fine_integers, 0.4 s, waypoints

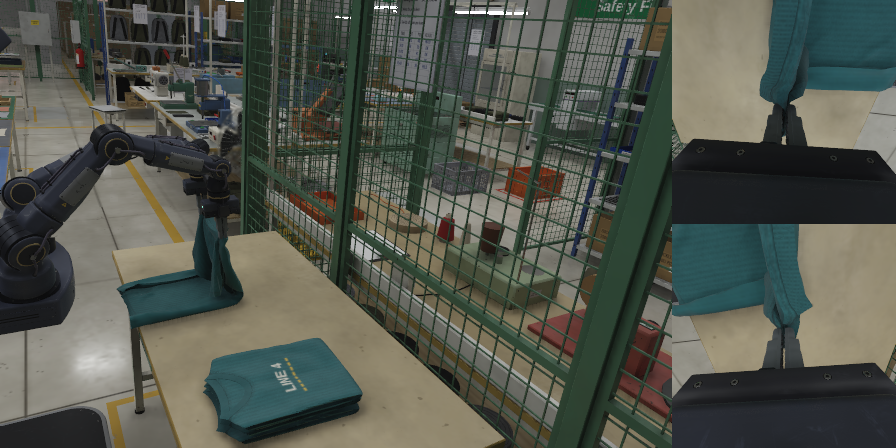R 612 -145 265, 8 0 -100, 100 0 8, 3. L 614 91 264, 8 0 -100, -100 0 -8, 4. Base. Camera 139 -1632 904, 48 80 -35, 87 -49 8
61186,-14490,26488,21851,21782,831,251,61445,9114,26426,-21804,21819,-817,443,0,0,0

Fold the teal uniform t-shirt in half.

57337,-13494,23114,21082,21034,2322,0,57330,10459,23046,-21050,21059,-2305,213,-26,-1,-1
